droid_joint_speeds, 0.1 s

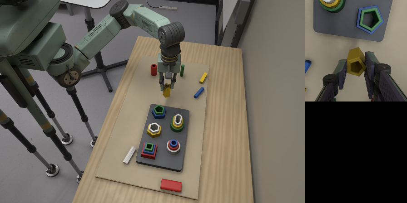R joints -56 112 70 101 65 104 32, 679 3 144, 0 1 -100, -99 -11 0, 27. Torso joints 587. Base. Camera 724 -618 820, -10 61 -79, 98 17 0

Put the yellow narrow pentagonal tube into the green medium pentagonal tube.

[0.36, 0.10, -0.05, 0.12, -0.10, -0.02, -0.05, 0.85, 0.000, 0.000, 0.000, 0.00]
